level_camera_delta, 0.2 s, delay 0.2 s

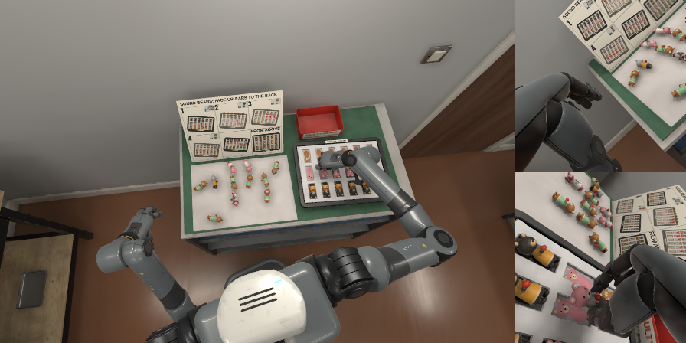R 272 1119 445, -2 98 17, -98 -6 18, 6, tips 17 30 123, 25 62 124, 6 45 64, -14 42 56. L -360 982 162, 1 100 0, -6 0 -100, 96, tips 17 13 122, 29 -106 123, 6 -107 125, -18 -107 121. Base. Camera 2093, -1 93 36, 100 1 0

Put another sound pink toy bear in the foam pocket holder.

R501503501500501500494t502509497i499491497m500500500r500500500 L500500500 B500500500
